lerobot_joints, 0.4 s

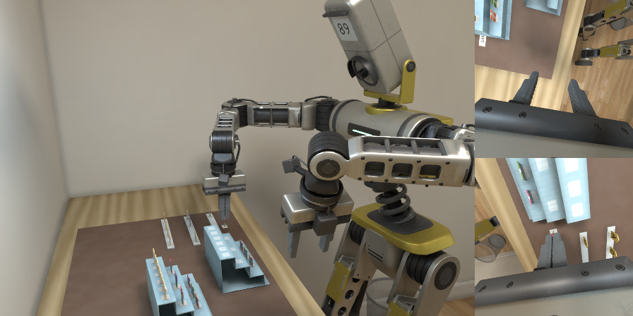R joints 89 43 -93 105 -92 86 -18, 435 -166 116, 1 0 -100, 98 -18 1, 0. L joints 111 57 -106 94 -60 85 -65, 444 243 220, -9 -33 -94, -98 18 3, 52. Torso joints 432. Base. Camera 856 816 605, -41 -86 -29, -90 43 -2
{"right_j1.pos": 89.5, "right_j2.pos": 43.0, "right_j3.pos": -93.3, "right_j4.pos": 105.1, "right_j5.pos": -91.6, "right_j6.pos": 86.4, "right_j7.pos": -17.7, "right_grip.pos": 0, "left_j1.pos": 111.3, "left_j2.pos": 57.3, "left_j3.pos": -105.8, "left_j4.pos": 94.1, "left_j5.pos": -59.7, "left_j6.pos": 84.6, "left_j7.pos": -65.4, "left_grip.pos": 48, "t1.pos": 431.9, "forward.pos": 0.0, "left.pos": 0.0, "turn_left.pos": 0.0}

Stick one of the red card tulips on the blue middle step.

{"right_j1.pos": 91.7, "right_j2.pos": 23.1, "right_j3.pos": -92.3, "right_j4.pos": 91.5, "right_j5.pos": -88.8, "right_j6.pos": 88.3, "right_j7.pos": -12.2, "right_grip.pos": 0, "left_j1.pos": 111.3, "left_j2.pos": 57.3, "left_j3.pos": -105.8, "left_j4.pos": 94.1, "left_j5.pos": -59.6, "left_j6.pos": 84.6, "left_j7.pos": -65.4, "left_grip.pos": 48, "t1.pos": 431.9, "forward.pos": 0.1, "left.pos": 0.0, "turn_left.pos": 0.0}
